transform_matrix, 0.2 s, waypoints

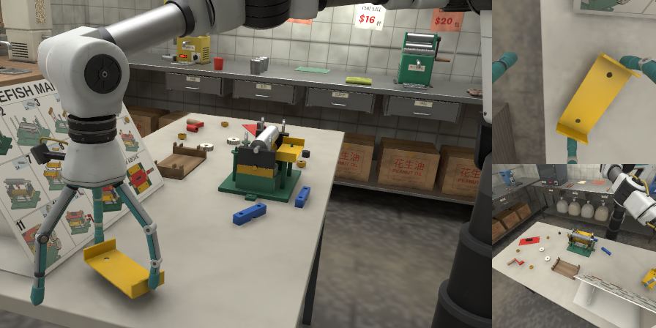R 681 -25 40, 0 0 -100, -83 -55 0, 154, tips 0 -91 200, 67 36 199, -73 38 199. Base. Camera 628 553 413, -25 -91 -34, -97 24 6
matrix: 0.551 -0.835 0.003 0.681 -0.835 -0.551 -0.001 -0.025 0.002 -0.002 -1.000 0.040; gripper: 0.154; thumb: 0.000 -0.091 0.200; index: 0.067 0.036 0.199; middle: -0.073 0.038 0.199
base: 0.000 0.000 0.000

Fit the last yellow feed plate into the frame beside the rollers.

matrix: 0.712 -0.702 0.002 0.646 -0.702 -0.712 0.001 -0.066 0.001 -0.002 -1.000 0.066; gripper: 0.139; index: 0.056 0.035 0.201; middle: -0.060 0.037 0.200
